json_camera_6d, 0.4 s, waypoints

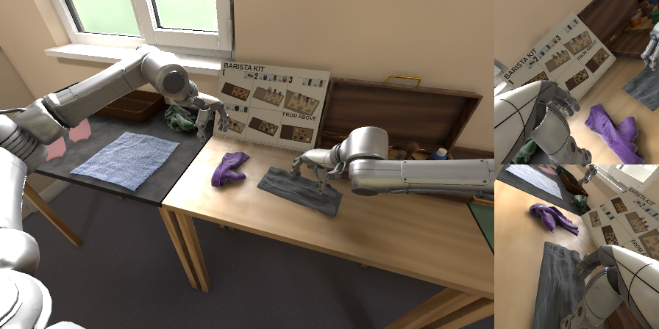R 186 56 687, -2 73 68, -57 -57 60, 79, tips 11 4 134, 26 101 136, 7 97 135, -11 43 71. L -103 -96 683, 0 75 66, -57 55 -62, 69, tips 12 -8 134, 25 -94 136, 7 -93 136, -11 -43 72. Base. Head 17 41. Camera 547, 0 -75 -66
{"right": {"position": [0.186, 0.056, 0.687], "rotation": [-0.823, 0.378, -0.423, -0.567, -0.569, 0.595], "gripper": 0.079, "thumb": [0.011, 0.004, 0.134], "index": [0.026, 0.101, 0.136], "middle": [0.007, 0.097, 0.135], "ring": [-0.011, 0.043, 0.071]}, "left": {"position": [-0.103, -0.096, 0.683], "rotation": [0.825, 0.377, -0.422, -0.566, 0.547, -0.617], "gripper": 0.069, "thumb": [0.012, -0.008, 0.134], "index": [0.025, -0.094, 0.136], "middle": [0.007, -0.093, 0.136], "ring": [-0.011, -0.043, 0.072]}, "base": [0.000, 0.000, 0.000], "head": [0.299, 0.722]}

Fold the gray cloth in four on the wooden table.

{"right": {"position": [0.173, 0.056, 0.687], "rotation": [-0.641, 0.509, -0.574, -0.767, -0.443, 0.464], "gripper": 0.073, "thumb": [0.011, 0.010, 0.134], "index": [0.026, 0.098, 0.136], "middle": [0.007, 0.094, 0.135], "ring": [-0.011, 0.043, 0.070]}, "left": {"position": [-0.102, -0.096, 0.682], "rotation": [0.825, 0.376, -0.422, -0.565, 0.551, -0.614], "gripper": 0.069, "thumb": [0.012, -0.009, 0.134], "index": [0.025, -0.094, 0.136], "middle": [0.007, -0.094, 0.136], "ring": [-0.011, -0.044, 0.071]}, "base": [0.000, 0.000, 0.000], "head": [0.298, 0.722]}
